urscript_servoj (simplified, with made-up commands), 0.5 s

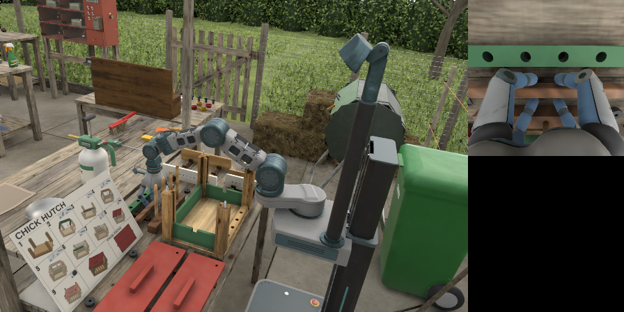R joints -23 18 55 67 0 58 140, 706 110 33, -1 0 -100, -71 -71 0, 51, tips 0 -35 157, 35 0 158, 0 35 157, -35 0 157. Torso joints 584. Base. Camera 4 1245 950, 26 -85 -45, -94 -33 8
servoj([-0.4039, 0.3133, 0.9595, 1.1739, -0.0010, 1.0138, 2.4465])
rq_move(174)
set_thumb([0.000, -0.035, 0.157])
set_index([0.035, 0.000, 0.158])
set_middle([0.000, 0.035, 0.157])
set_ring([-0.035, 0.000, 0.157])
set_torso([0.584])
set_base([0.000, 0.000, 0.0000])

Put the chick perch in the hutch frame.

servoj([-0.4056, 0.3148, 0.9580, 1.1786, -0.0011, 1.0070, 2.4470])
rq_move(210)
set_thumb([0.000, -0.024, 0.157])
set_index([0.023, 0.000, 0.158])
set_middle([0.000, 0.023, 0.157])
set_ring([-0.023, 0.000, 0.157])
